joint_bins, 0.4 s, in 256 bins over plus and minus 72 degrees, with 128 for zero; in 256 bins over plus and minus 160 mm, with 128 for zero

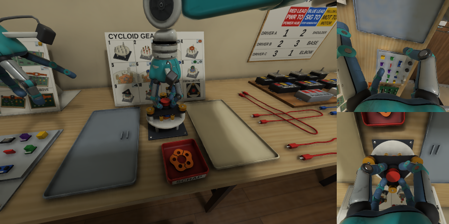R joints 78 28 -79 87 81 -81 30, 453 -58 103, 0 0 -100, 71 70 0, 39, tips 0 -25 123, 26 0 123, 0 28 123, -27 0 123. L joints 71 62 -69 113 -93 86 -59, 420 241 171, 0 1 -100, -57 -82 0, 62, tips 0 37 123, 96 0 108, 0 -38 123, -95 0 110. Torso joints 465. Base. Head -10 38. Camera 162 -15 291, 77 -14 -62, -18 -98 0

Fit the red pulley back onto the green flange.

130 129 130 128 130 126 128 76 128 128 128 128 128 128 128 128 128 128 128 128 128 128 128 128 128 128 128 125 128 128 128 128 128 128 128 128 128 128 128 128 128 128 128 128 128 128
